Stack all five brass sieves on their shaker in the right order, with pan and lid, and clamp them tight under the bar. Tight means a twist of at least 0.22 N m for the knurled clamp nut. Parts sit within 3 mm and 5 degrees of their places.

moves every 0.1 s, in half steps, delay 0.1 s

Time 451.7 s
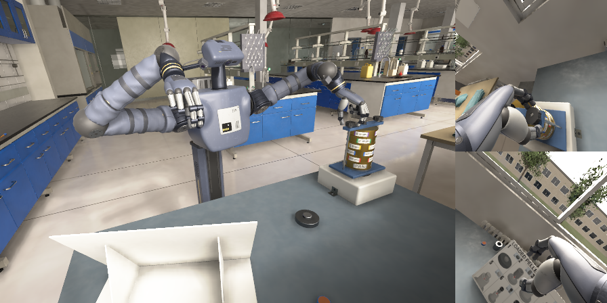C522 R477539391511596476542474413046t515516625i524578626m506578625r490540566l478539560e393542418 L619566466502600498406503534040t516481624i524426625m506426626r490459566l479461559e612520555

L500500500503384500500e468438389
L499498501503382500500
L499500501501382501500t499500500e471476394
L500502500501384501500e469484403
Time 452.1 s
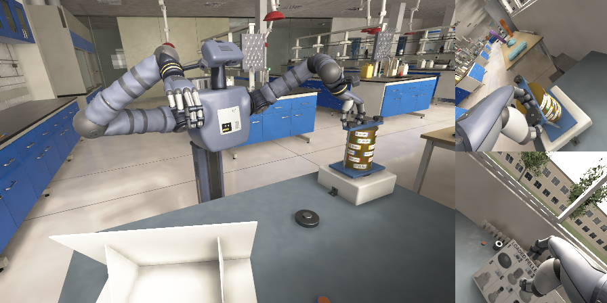C522 R477539391511596476542474413046t515516625i524578626m506578625r490540566l478539560e393542418 L619566466503600500413502451040t516481624i524426625m506426626r490460566l479461559e605510533

L500502500503384503500e462482410
L499500499501388501500e457482419
L499496499501424499500e468486448
L499496499500470500500
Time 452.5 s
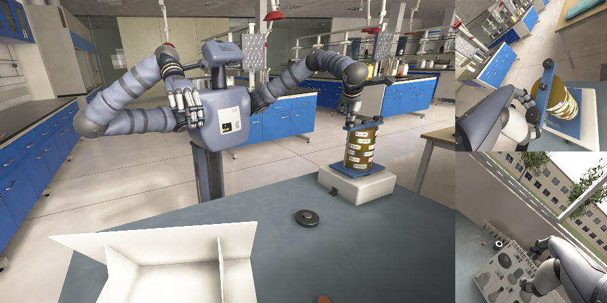C522 R477539391511597476542474413046t515516625i524578626m506578625r490540566l478539560e393542418 L619566466501600503469503405040t515481624i524426625m506426626r490460566l479461559e598507518

L500500503
L500502503500500500500
hold
hold
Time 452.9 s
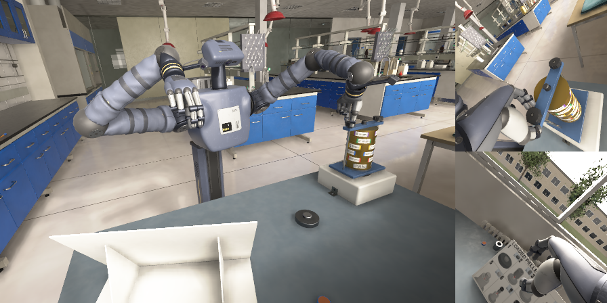C522 R477539391511596476542474413046t515516625i524578626m506578625r490540566l478539560e393542418 L619566466501600503472503404040t515481624i524426625m506426626r490460566l479461559e598507517

hold
hold
Lt500495500i500505500m500505500
hold
Lt500495500i500505500m500505500
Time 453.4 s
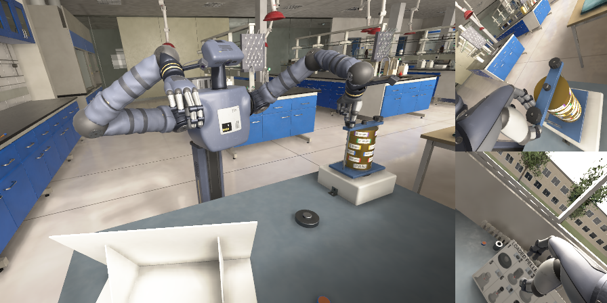C522 R477539391511597476542474413046t515516625i524578626m506578625r490540566l478539560e393542418 L619566466501600503472503404036t515479624i524428625m506428626r490460566l479461559e598507517

Lt500496500i500505500m500506500
Lt500496500i499500500
Lt500496500m500500499
Lt500497499i499503499m500503498
